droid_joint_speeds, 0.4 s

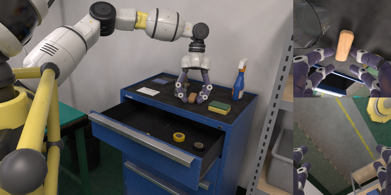R joints 13 126 3 94 -53 102 95, 451 -753 448, 0 0 -100, 0 100 0, 202, tips 29 -117 235, 29 116 235, -29 116 235, -29 -116 235. L joints -51 142 38 69 -39 84 -15, 790 496 211, -12 -21 -97, 89 -45 -1, 45, tips 29 35 235, 29 -36 234, -29 -36 234, -29 36 234. Torso joints 441. Camera 231 -465 688, 28 87 -40, 95 -30 1

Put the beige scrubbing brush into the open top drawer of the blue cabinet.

[0.00, 0.00, 0.00, 0.00, 0.00, 0.00, 0.00, 0.00, 0.000, 0.000, 0.000, 0.000, 0.000, 0.000, 0.000, 0.000, 0.000, 0.000, 0.000, 0.000, -0.01, 0.00, 0.00, 0.00, 0.00, -0.01, 0.00, 0.91, 0.000, -0.015, -0.006, 0.000, 0.023, -0.008, 0.000, 0.022, -0.007, 0.000, -0.022, -0.007, 0.000]
